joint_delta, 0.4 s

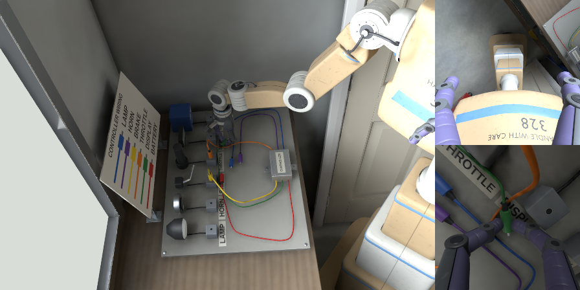R joints 12 24 71 52 6 -78 18, 170 -678 889, 5 -1 -100, -12 -99 0, 9, tips 0 -13 146, 0 12 146. L joints 161 -12 -117 82 -49 74 -75, 284 -3 1446, 0 0 -100, 0 -100 0, 126, tips 0 75 146, 0 -74 147. Torso joints 737. Base. Camera 851 -1 2090, -42 -45 -79, -63 77 -10

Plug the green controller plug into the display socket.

R495513517485492504491491t500512495i500482492
